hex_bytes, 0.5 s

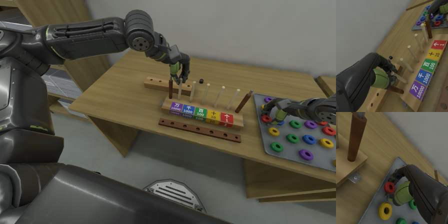R 412 404 287, 1 100 2, 20 -2 98, 29, tips 15 24 124, 24 68 125, 6 68 125, -10 42 56, -22 42 51. L 46 285 384, 12 99 4, -77 11 -63, 0, tips 14 -38 124, 24 -57 126, 6 -49 124, -10 -43 56, -22 -42 51. Base. Camera 1223, 0 78 62, 100 0 0

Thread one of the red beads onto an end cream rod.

800800800800800800DA38008008008008008008008008008008008008008008007FD806824800800800FFF80781D80A7FB8107F98007E2812800800800800800800800800800
